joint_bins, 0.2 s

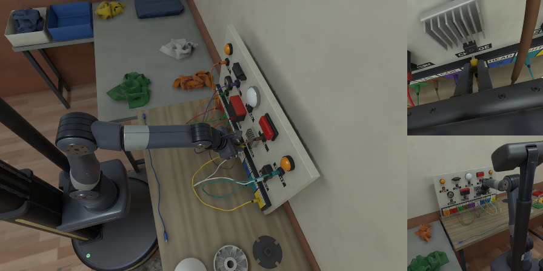R joints 7 24 74 10 37 -12, 664 -50 176, 72 2 -70, 1 -100 -2, 11. Torso joints 356. Base. Camera 394 -395 925, 17 49 -86, 96 -27 4

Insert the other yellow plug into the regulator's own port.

127 132 123 127 129 129 1 128 128 128 128
